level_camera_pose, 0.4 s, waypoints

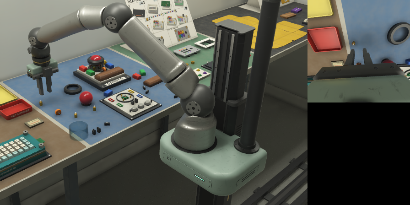R -408 816 1482, 0 100 0, 71 0 70, 25. Base. Camera 883, 2 50 87, 100 -3 0
R398704621500600500571500570025 B500500500

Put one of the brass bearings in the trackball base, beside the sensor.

R392708620500600500571500571025 B499500500
